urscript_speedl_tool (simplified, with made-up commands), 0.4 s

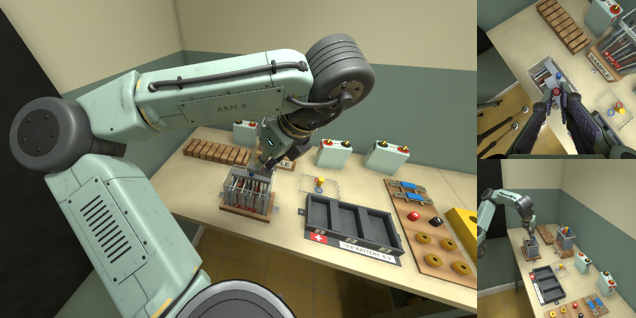R 62 293 315, -23 91 34, 82 -1 58, 13. Base. Head -2 42. Camera 497, 0 67 74, 100 0 0

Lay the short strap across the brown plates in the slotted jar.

speedl(in_tool([-0.010, -0.055, 0.089, 0.10, 0.01, -0.20]), a=5)
rq_move(255)
set_base([0.000, 0.000, 0.000])
set_head([0.00, 0.00])
